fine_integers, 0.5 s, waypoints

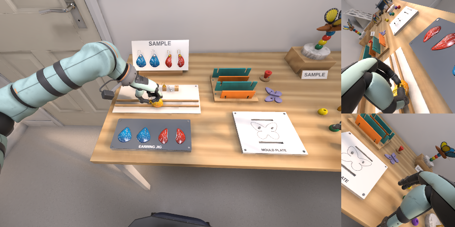R 418 -373 92, 0 0 -100, 100 0 0, 81, tips 13 -10 103, 18 89 104, 3 90 105. L 530 142 49, 1 1 -100, -30 95 0, 3, tips 14 -27 90, 16 -47 91, 5 -37 55. Base. Head 9 38. Camera 223 13 425, 57 12 -81, 14 -99 -4
41826,-37294,9212,-22224,-22199,-8,8060,1260,-1034,10330,1784,8898,10428,338,8962,10528,53048,14164,4903,-4790,30962,66,250,1436,-2712,8976,1556,-4710,9131,547,-3734,5539,0,0,0,1514,6609

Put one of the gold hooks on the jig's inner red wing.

41843,-37296,9205,-22226,-22199,-22,8060,1258,-1031,10331,1784,8896,10429,337,8961,10529,45213,8390,3379,-5465,30885,23,27,1452,-2907,8902,1602,-4439,9003,547,-3687,5572,-2,-1,1,1503,6614
